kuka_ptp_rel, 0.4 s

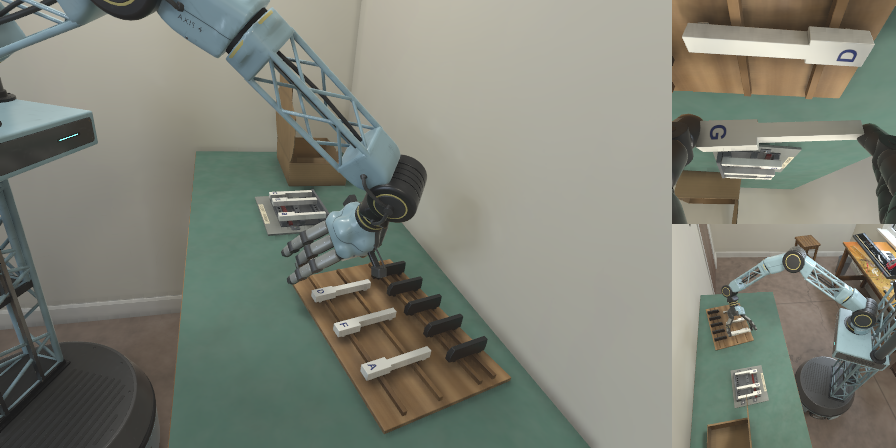R joints 9 63 17 71 12 71 138, 784 130 87, -38 43 -82, -78 -63 3, 129, tips 0 -79 176, 30 101 174, 0 74 179, -30 95 176. Torso joints 579. Base. Camera 879 -593 555, -12 87 -47, 98 18 10

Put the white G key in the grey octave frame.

PTP_REL {A1 -5.94, A2 -7.33, A3 -4.83, A4 9.72, A5 -5.95, A6 -14.17, A7 6.79}
GRIP(114.4)
SET_index({index_x 0.0, index_y -1.9, index_z 0.6})
